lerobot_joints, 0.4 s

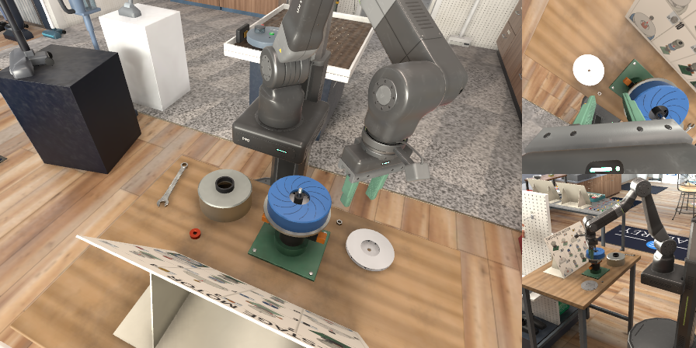R joints -47 33 84 -1 63 2, 441 314 187, 0 -2 -100, 71 -70 1, 49. Torso joints 453. Base. Camera 884 291 614, -67 -28 -69, -42 91 4
{"j1.pos": -47.4, "j2.pos": 33.0, "j3.pos": 84.4, "j4.pos": -0.8, "j5.pos": 63.0, "j6.pos": 2.3, "grip.pos": 44, "t1.pos": 452.9, "forward.pos": 0.0, "left.pos": 0.0, "turn_left.pos": 0.0}

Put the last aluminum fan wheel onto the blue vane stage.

{"j1.pos": -50.0, "j2.pos": 43.3, "j3.pos": 85.5, "j4.pos": -0.2, "j5.pos": 51.2, "j6.pos": 4.6, "grip.pos": 44, "t1.pos": 453.0, "forward.pos": 0.0, "left.pos": 0.1, "turn_left.pos": 0.0}
